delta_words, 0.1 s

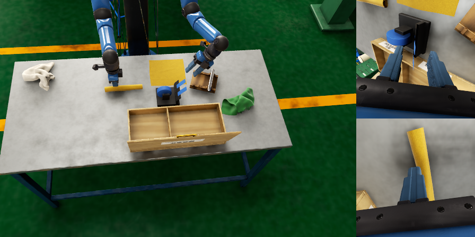R -238 1380 955, 0 100 0, -11 0 99, 0. L 169 1285 989, -57 80 -20, 82 58 -1, 45. Base. Camera 2312, 7 88 48, 100 -8 0

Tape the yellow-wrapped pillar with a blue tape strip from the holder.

R right 0 L left 2 down 2 near 5 tipaway 1 tipleft 1 close 4 B500500500
